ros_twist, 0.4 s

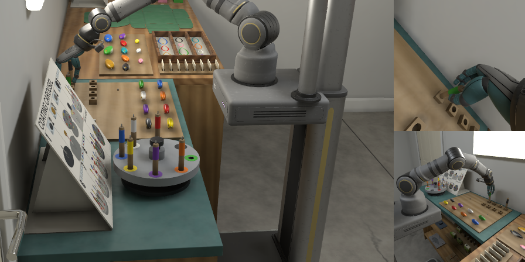R 644 -93 92, 0 0 -100, 100 10 0, 23, tips 13 21 104, 20 57 106, 5 58 105. Base. Camera 529 1759 785, -15 -89 -43, -99 14 5

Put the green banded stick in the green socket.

twist: {linear: {x: 0.000, y: 0.000, z: -0.020}, angular: {x: 0.00, y: 0.00, z: 0.00}}
gripper: {position: 0.024}
thumb: {thumb_x: 0.000, thumb_y: 0.000, thumb_z: 0.000}
index: {index_x: 0.000, index_y: 0.000, index_z: 0.000}
middle: {middle_x: 0.000, middle_y: 0.000, middle_z: 0.000}
cmd_vel: {linear: {x: 0.000, y: 0.000}, angular: {z: 0.000}}
